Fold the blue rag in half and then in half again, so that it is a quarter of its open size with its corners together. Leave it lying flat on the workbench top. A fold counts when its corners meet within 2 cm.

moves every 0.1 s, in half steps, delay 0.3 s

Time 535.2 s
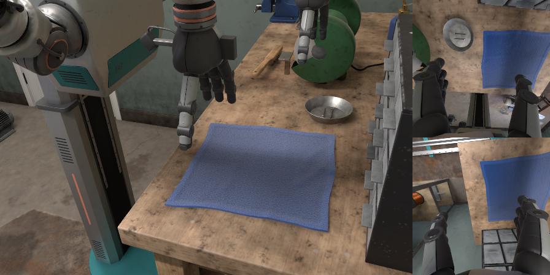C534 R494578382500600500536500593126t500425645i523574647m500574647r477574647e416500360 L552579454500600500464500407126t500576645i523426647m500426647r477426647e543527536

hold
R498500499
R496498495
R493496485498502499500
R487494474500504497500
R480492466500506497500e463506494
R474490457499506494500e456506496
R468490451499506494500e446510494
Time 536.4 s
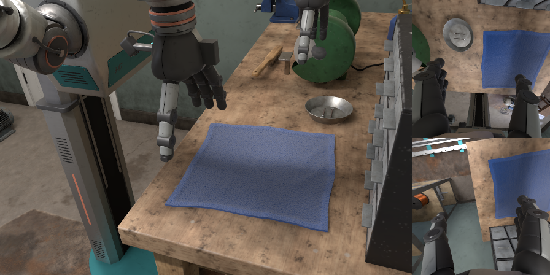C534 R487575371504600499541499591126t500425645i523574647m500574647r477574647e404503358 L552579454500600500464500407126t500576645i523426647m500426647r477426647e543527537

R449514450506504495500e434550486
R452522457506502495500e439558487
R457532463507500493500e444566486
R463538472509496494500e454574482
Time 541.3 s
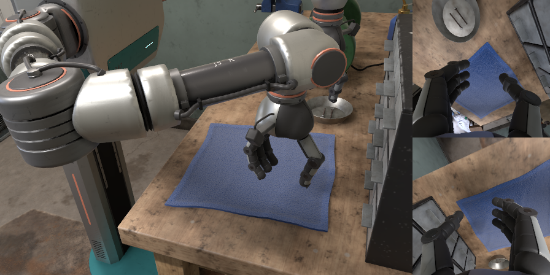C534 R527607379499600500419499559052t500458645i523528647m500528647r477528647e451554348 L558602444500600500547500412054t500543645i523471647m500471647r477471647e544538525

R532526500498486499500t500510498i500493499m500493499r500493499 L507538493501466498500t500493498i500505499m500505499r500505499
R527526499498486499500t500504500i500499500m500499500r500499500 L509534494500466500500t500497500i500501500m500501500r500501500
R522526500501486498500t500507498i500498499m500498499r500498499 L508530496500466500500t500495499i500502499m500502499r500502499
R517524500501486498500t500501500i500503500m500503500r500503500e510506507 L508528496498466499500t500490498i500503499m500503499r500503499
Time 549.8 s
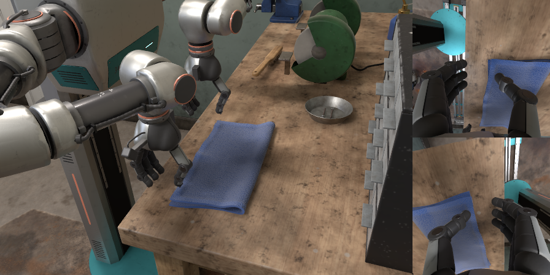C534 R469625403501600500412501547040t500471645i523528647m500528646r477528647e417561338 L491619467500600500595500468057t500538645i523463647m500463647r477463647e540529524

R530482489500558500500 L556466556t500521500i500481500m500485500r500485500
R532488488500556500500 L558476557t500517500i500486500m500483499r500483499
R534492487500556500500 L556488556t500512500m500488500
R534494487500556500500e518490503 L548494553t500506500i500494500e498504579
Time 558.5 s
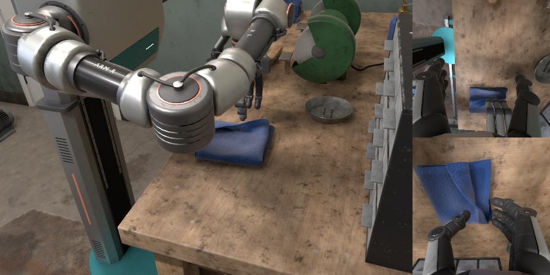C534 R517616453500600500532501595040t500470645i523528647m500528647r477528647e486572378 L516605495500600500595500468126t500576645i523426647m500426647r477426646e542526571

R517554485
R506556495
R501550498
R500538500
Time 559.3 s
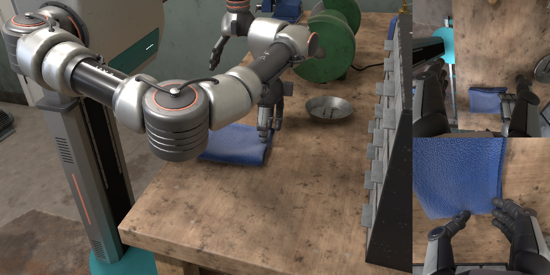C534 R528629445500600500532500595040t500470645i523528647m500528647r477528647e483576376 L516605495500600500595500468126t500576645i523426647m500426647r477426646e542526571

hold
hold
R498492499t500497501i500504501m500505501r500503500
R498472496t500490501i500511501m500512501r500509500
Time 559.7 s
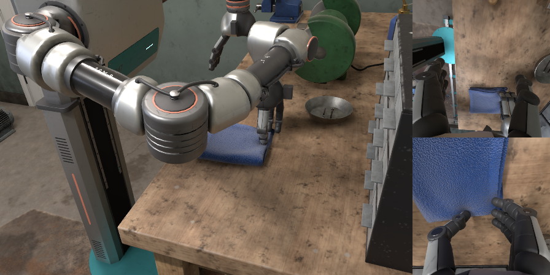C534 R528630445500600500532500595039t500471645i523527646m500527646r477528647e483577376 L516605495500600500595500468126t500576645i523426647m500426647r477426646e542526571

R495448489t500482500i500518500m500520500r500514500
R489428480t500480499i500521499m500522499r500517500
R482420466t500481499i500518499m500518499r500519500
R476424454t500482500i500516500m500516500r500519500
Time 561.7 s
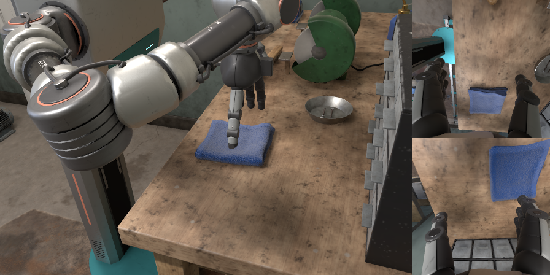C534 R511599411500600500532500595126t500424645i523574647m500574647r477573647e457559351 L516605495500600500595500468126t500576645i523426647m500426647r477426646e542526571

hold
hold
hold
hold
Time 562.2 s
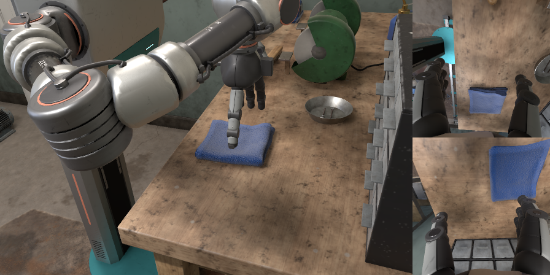C534 R511599411500600500532500595126t500424645i523574647m500574647r477573647e457559351 L516605495500600500595500468126t500576645i523426647m500426647r477426646e542526571

done
